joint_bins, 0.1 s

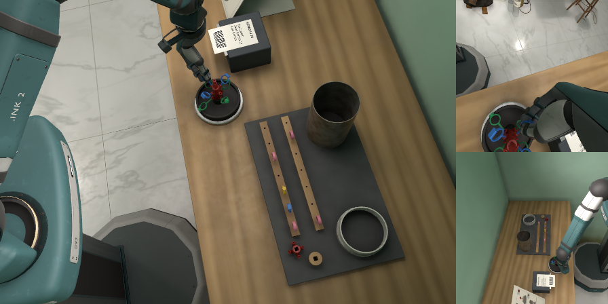R joints -48 57 90 32 -68, 412 357 92, 27 -54 -80, -36 71 -60, 0, tips 15 37 125, 24 53 126, 6 52 125. Torso joints 791. Base. Camera 418 -187 945, 1 36 -93, 97 -22 -8

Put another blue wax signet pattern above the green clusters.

128 128 129 127 125 1 128 128 128 128 128 128 128 128 128 128 128 128 128
